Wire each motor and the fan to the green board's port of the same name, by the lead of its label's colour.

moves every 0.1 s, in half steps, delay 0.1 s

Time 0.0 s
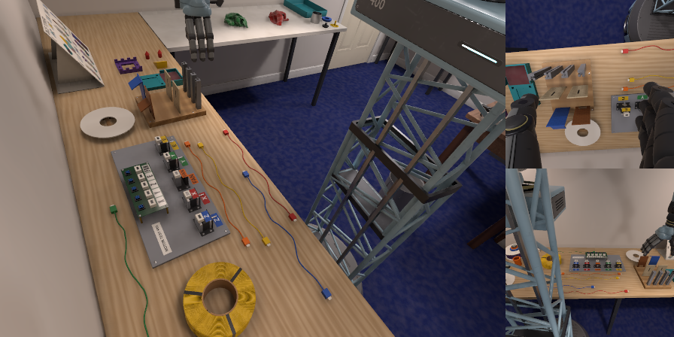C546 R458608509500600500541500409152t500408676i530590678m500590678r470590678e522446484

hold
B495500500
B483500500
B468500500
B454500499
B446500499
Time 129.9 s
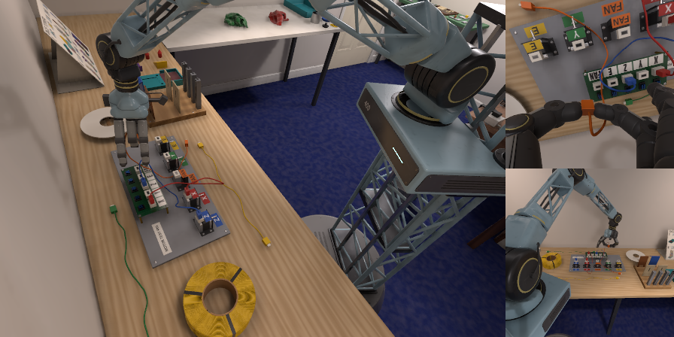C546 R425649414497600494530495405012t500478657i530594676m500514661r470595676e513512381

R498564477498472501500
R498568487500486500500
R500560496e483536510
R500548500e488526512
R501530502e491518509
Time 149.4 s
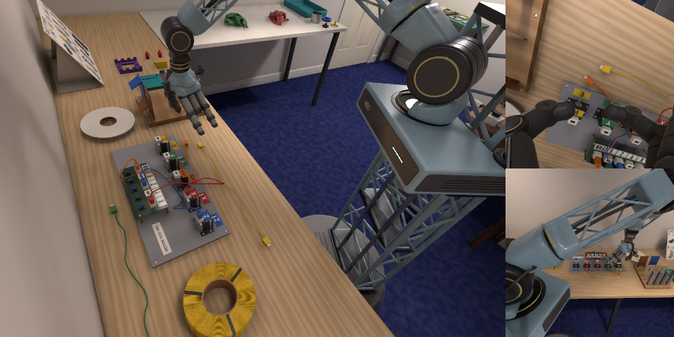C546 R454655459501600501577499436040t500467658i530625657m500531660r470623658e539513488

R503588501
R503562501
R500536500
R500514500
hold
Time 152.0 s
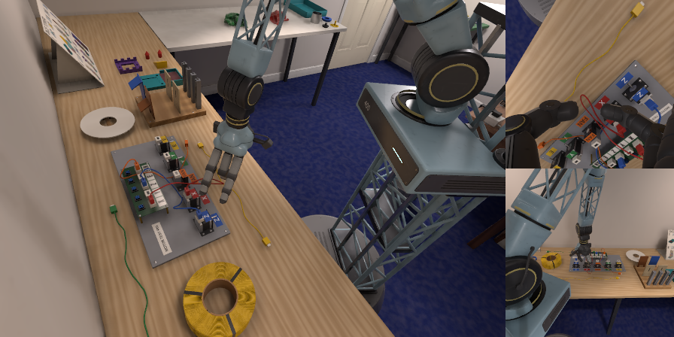C546 R504651394499600500461500408030t500472658i530625657m500525660r470624657e536475425

R552504433499532498500e507490417
R551506434500532500500e510490409
R550510437500532500500e511494406
R546516443500530500500
R541520447500530500500
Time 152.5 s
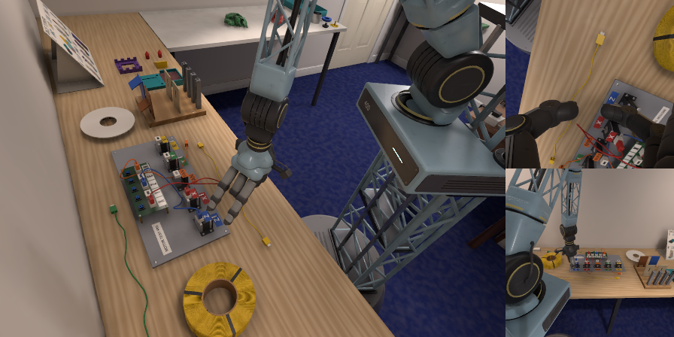C546 R517652376500600500435500424030t500472658i530625657m500526660r470624657e538472401

R541524447500530500500
R536534454500530500500
R530544461500528500500
R526552466500528500500
R522560472500524500500
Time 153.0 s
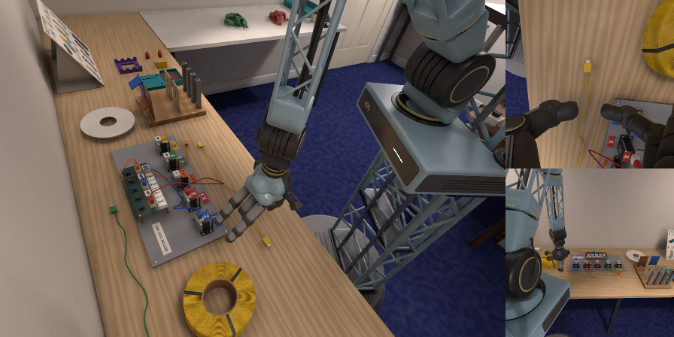C546 R527660364500600500417500444030t500472658i530625657m500526660r470624657e540476375

R516570482500518500500
R507560492500512500500
R501540497
R500518500
R503506501
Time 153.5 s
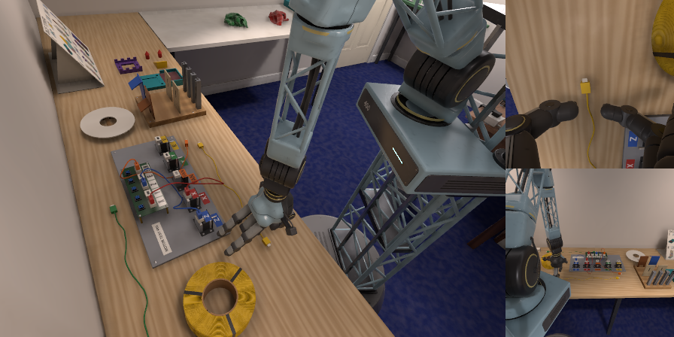C546 R530675359500600500410500457030t500472658i530625657m500526660r470624657e536491357

hold
hold
R501508502
R503518501500498500500
R506532499500496500500
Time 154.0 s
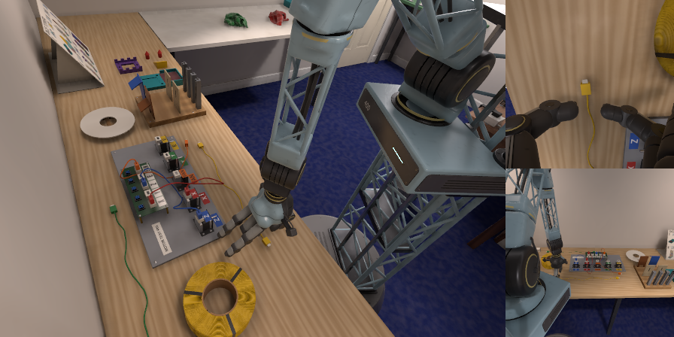C546 R530676359500600500410500457030t500472658i530625657m500526660r470624657e536491356

R506540499500496500500
R505542502500496500500
R503536501
R503526501
R502520499
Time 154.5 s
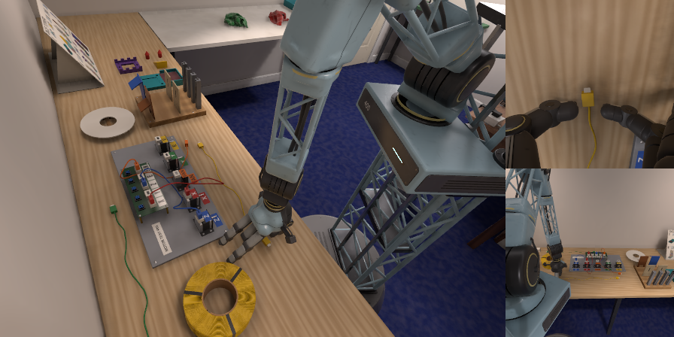C546 R532686359500600500411500454030t500472658i530625657m500526660r470624657e533501349

R502514499
R502510499
hold
Rm500500501
hold
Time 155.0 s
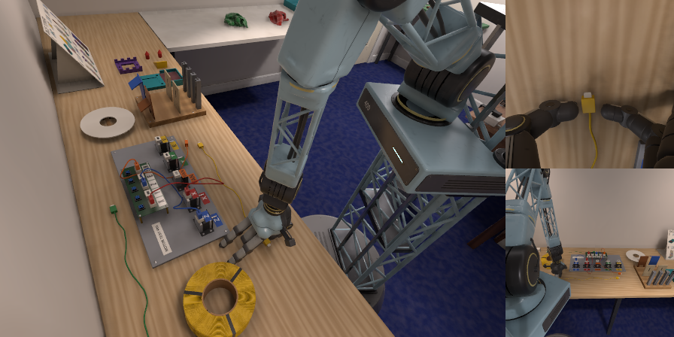C546 R532688359500600500411500454030t500472657i530625657m500526659r470624657e533504346

Rm500500502
Rt500502501
Rt500505501m500496501
R499506498
Rm500496501
Rt500503501m500496501
Rm500496501
R500506500m500496501
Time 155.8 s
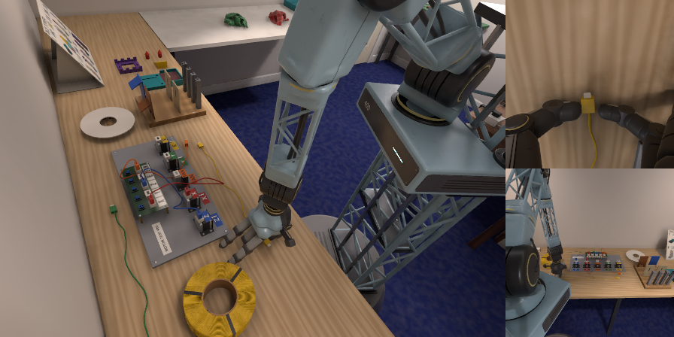C546 R532688359500600500411500454022t500476657i530625657m500521659r470624657e533504347

Rt500503501m500496501
Rm500496501
Rt500504500m500496500
Rt500500499m500499500
Rt500501499i500497502m500497498r500497503
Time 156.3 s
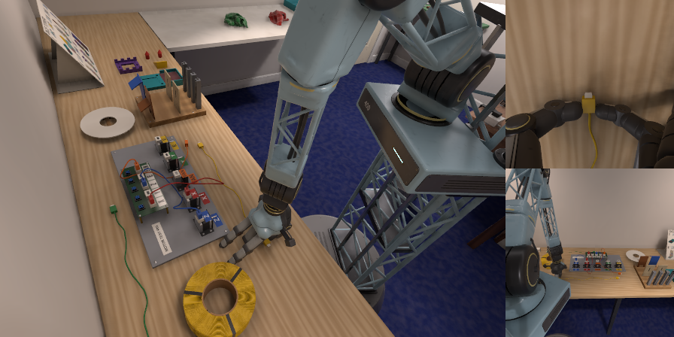C546 R532688359500600500411500454015t500479658i530625657m500517660r470624657e533504347

Rt500503498i500493506m500494497r500493506
Ri500492506
Ri500492506m500494498r500492506
Rt500504499i500492506m500494498r500492506
Ri500492506r500492506
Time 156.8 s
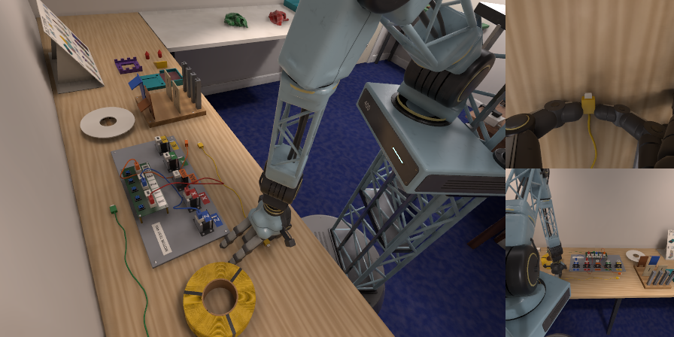C546 R532689359499600500411499454014t500479656i530620660m500516658r470621660e533504346

hold
Ri500492506m500494498r500492506
hold
hold
Ri500492506m500493497r500492506
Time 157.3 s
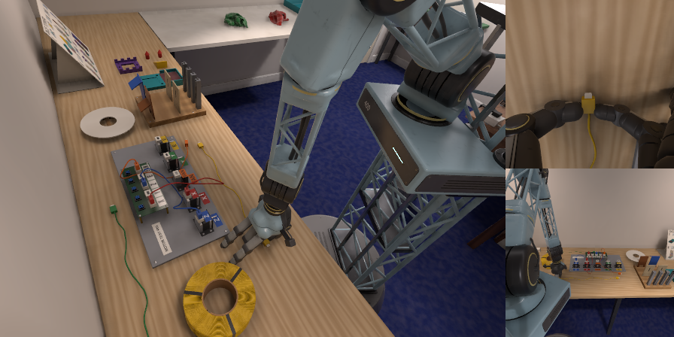C546 R531688359498600499411498454013t500479657i530618663m500516659r470618663e534504345

hold
hold
R504496503t500504499m500494497r500492506
R503484505502498495500i500492506m500494498
R494464520502496495500t500503500i500492505m500495498r500492505
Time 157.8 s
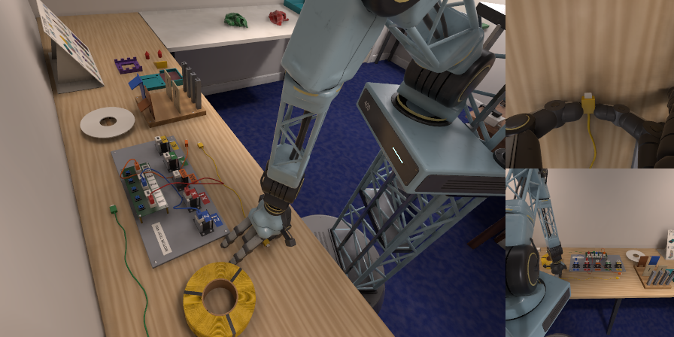C546 R531688359498600499411498454013t500479657i530616664m500516659r470615665e534504344

R482446537501492497500i500492505r500492505
R468436559501488497500i500492505r500493504
R462436573501486497500i500492505r500493504
R460444574500486500500i500494503
R466454565500488500500i500498501m500495498
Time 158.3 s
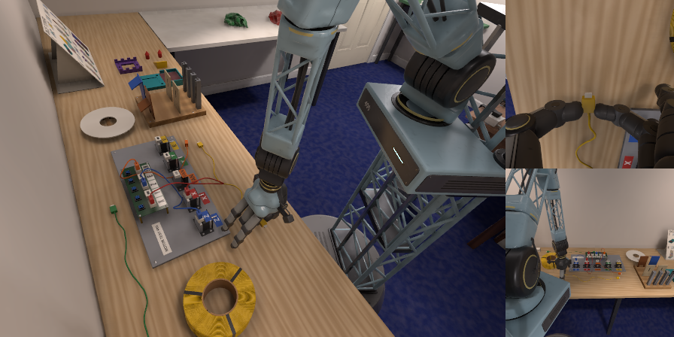C546 R526675370500600500415500447014t500479658i530603673m500516660r470603672e532490365

R473462555500488500500
R470466554500488500500i500499500r500499500
R467468557500488500500i500499500
R467468556500490500500r500499500
R466470558499490498500e503480614
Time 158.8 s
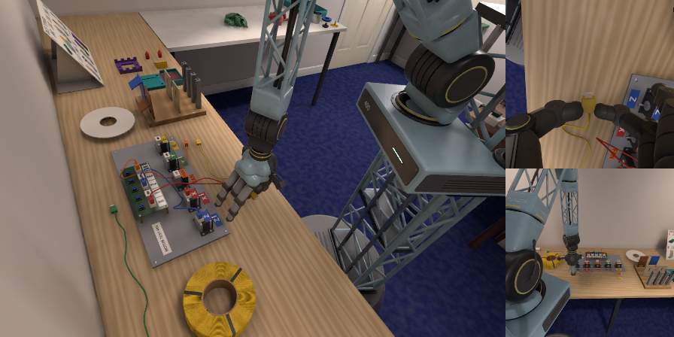C546 R518664386499600500422499437014t500479658i530599674m500516660r470600674e531480391

R460472561499488498500e507484607
R457474564500486500500e509486600
R453476573500486500500e511490594
R441478586498484501500e511496590
R432482594498482501500e509502584
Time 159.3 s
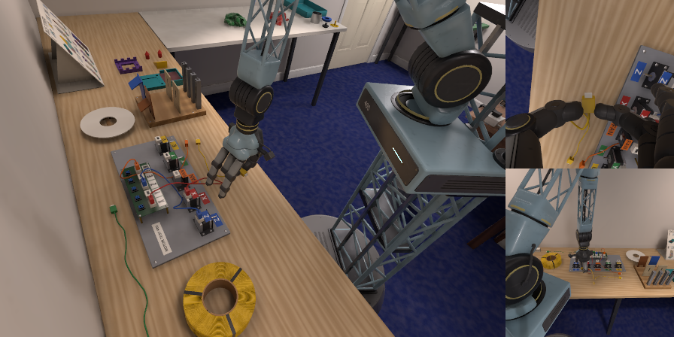C546 R508657402500600500430499429014t500479658i530599674m500516660r470599674e533476418

R425488595498480501500e504510584
R424492596500480500500
R420494593500482500500
R418496588500482500500
R411498578500480500500
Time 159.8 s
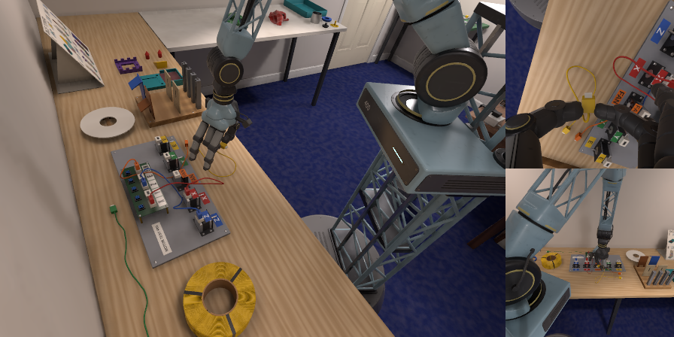C546 R489654427500600499443499418014t500479658i530599674m500516660r470599674e535479442

R405502565499480503500
R399506552499482503500
R394510542501482502500
R388514526501482502500
R388516515501482502500
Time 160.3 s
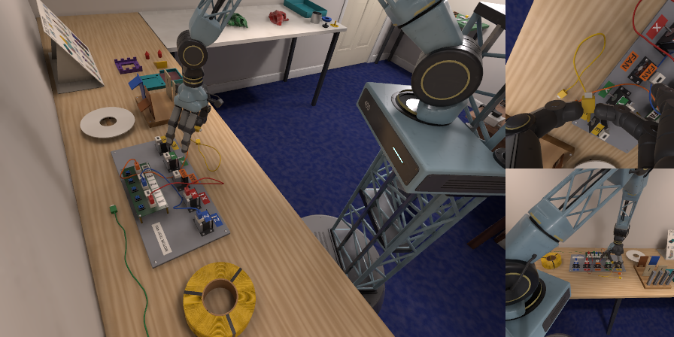C546 R464655443500600498458498409014t500479658i530599674m500516660r470599674e531493458

R389516508501482502500
R392518507501482502500
R402524502499484503500
R421532502499488503500
R450542502501494502500
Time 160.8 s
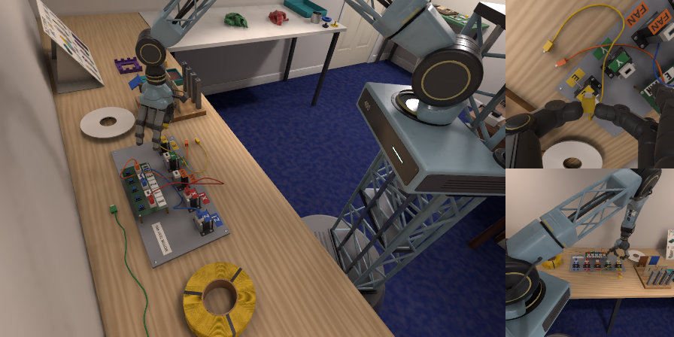C546 R436659447501600497473498404014t500479658i530599674m500516660r470599674e520513461

R476542500501496502500
R492532497
R498518501
R502508499
R502504499
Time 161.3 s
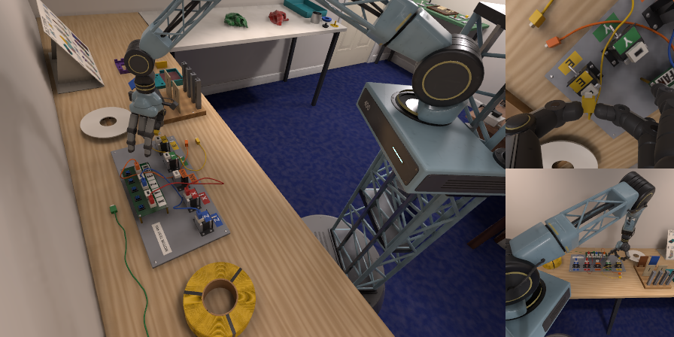C546 R428668447501600497476498403014t500479658i530599674m500516660r470599674e515524460

hold
hold
R500504500500500504500t500502499i500501499r500501499
R498510501502500508500i500503499m500496498r500503498
R498514501502500510500i500505497m500497498r500505497
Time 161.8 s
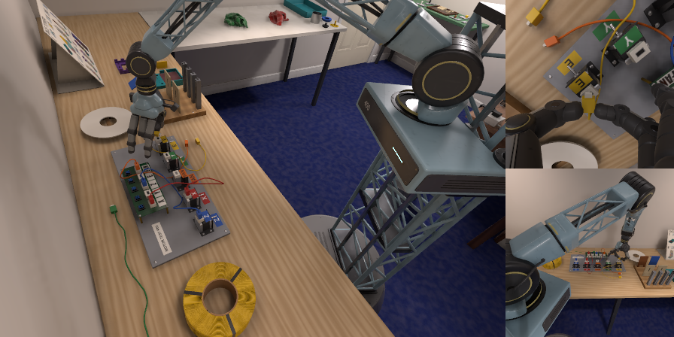C546 R428669447499600497476497403014t500479658i530600674m500516660r470599674e516523460

R498516501501502511500t500501499i500506497r500507497
R498516501500502509500i500507496r500507496
R498512501501500506500t500501500i500507496r500506497
R500510500i500506496m500498499r500505497
R500510500i500504497r500505497
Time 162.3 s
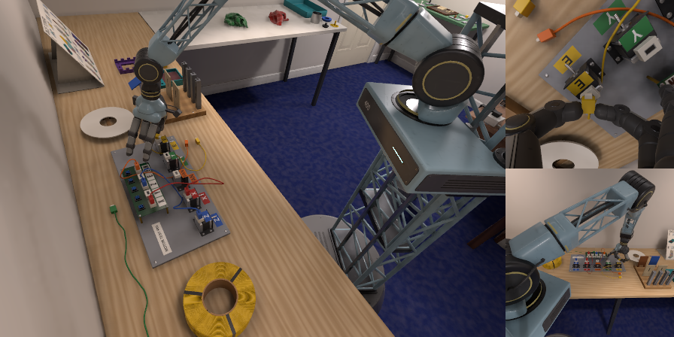C546 R428672447491600499476497403014t500478658i530609669m500516659r470609669e516523460

Ri500503498
Ri500503498r500503498
hold
R500502500
Rt500502499i500501499m500497499r500501499
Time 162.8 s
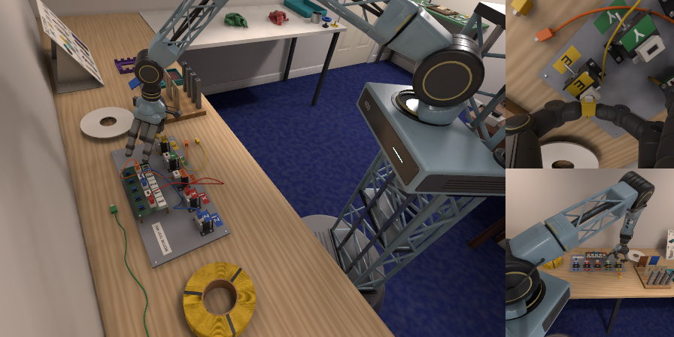C546 R427673447491600499476497403014t500478658i530613666m500516659r470613666e515523459

R500496500t500503499i500496502m500495499r500497502
R500488500500502500500i500492505m500495498r500493504
R500482504501510506500t500504499i500492505r500492505
R497482508502522514500i500493504m500495498r500492505e508464485
R496490511508534521500i500493504r500492505
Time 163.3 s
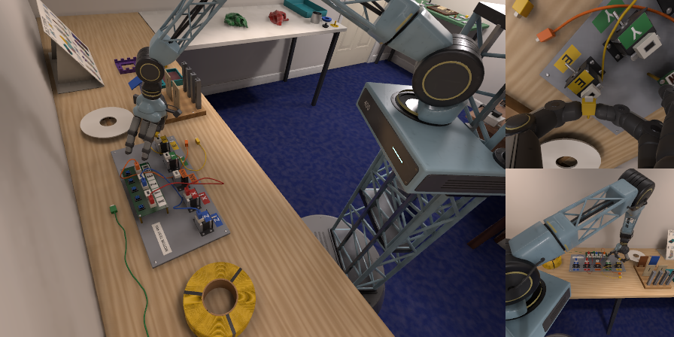C546 R427671448488599500471496404014t500479658i530607670m500516659r470607670e516521459

R495498513509542524500i500493504r500492504
R495500513511542524500e482462402
R497500517513540523500e481474394
R496502515511536519500i500498501r500499501
R496502511512532516500
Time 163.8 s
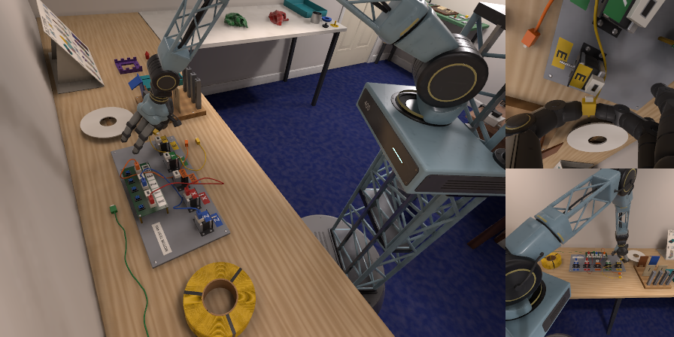C546 R426671452472595515441495420013t500479658i530599674m500516660r470598675e513511441

R497500508513528514500
R496500506513528514500
R495502509515528513500
R495504509515528513500
R496506506517528512500
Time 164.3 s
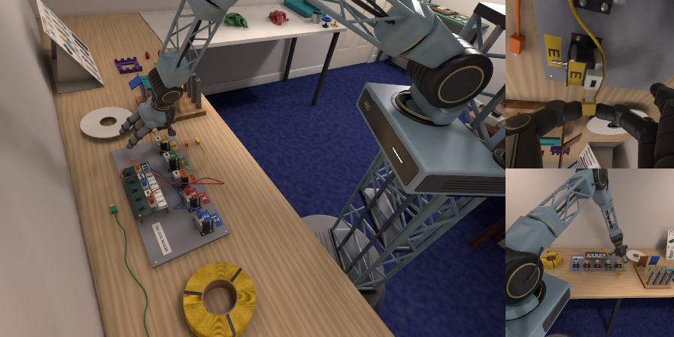C546 R425671455467589532422493437013t500479658i530598674m500516660r470598675e508513409

R500510504513522509500
R502516499509514505500
R503514496503506501500
R505512491498502496500
R506502490490500494500
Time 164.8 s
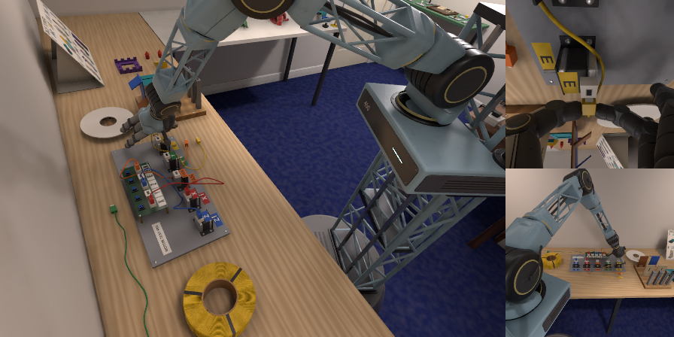C546 R425674455467585542415493448013t500479658i530598674m500516660r470598675e507523390

R506494493483498488500
R505488497478498486500e505456628
R505488496477498484500e510464628
R505490491475498485500e512476627
R503488492472498482500e516486632
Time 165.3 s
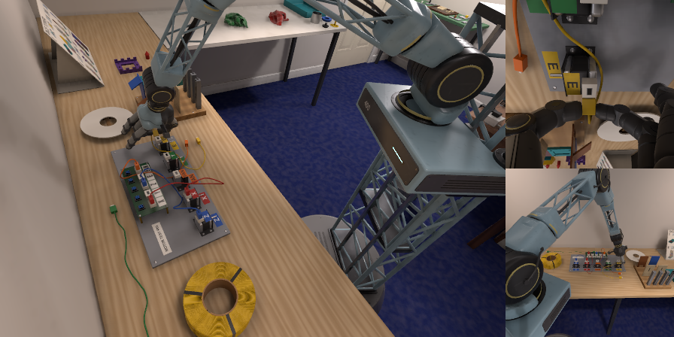C546 R427673453477593528415494448013t500479658i530598674m500516660r470598675e508515412

R506488493469498481500e517500629
R507490492466498480500e518512627
R508494489466498479500
R505496491471498481500
R503498492478498486500
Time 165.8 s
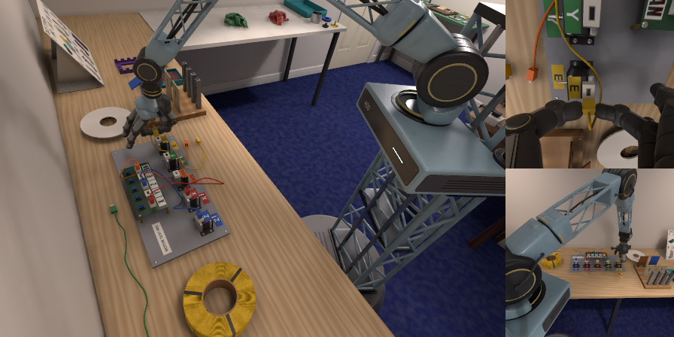C546 R428670450492600503415495448013t500479658i530598674m500516660r470598675e512515442

R503498492488500493500
hold
R502500499497500499500
hold
R500500500
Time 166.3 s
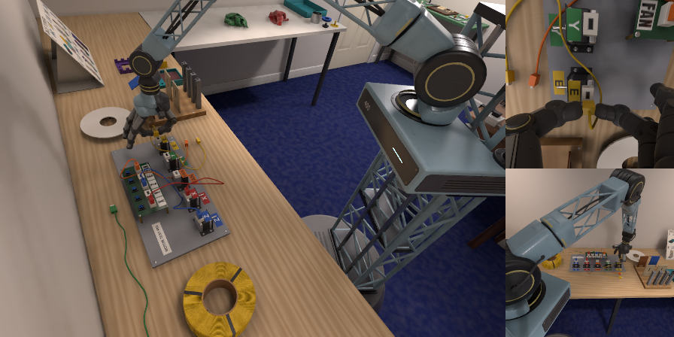C546 R429670449497600495415495448013t500479658i530598674m500516660r470598675e513519450

Rt500504497m500494497
R499498498t500506497i500498501m500492497r500499500
R500494500m500492496r500498500
R500482500500506500500i500497501m500491496r500498501
R500474500500512500500i500498501
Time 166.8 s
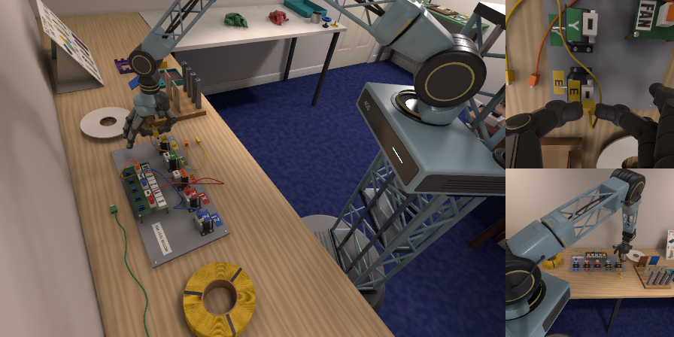C546 R429669449497600495414495449013t500480658i530597675m500516660r470596676e513519450

R502470499501528502500r500499501
R504476498503546501500
R503484496503560501500
R503492496504564500500
R504498498504566500500
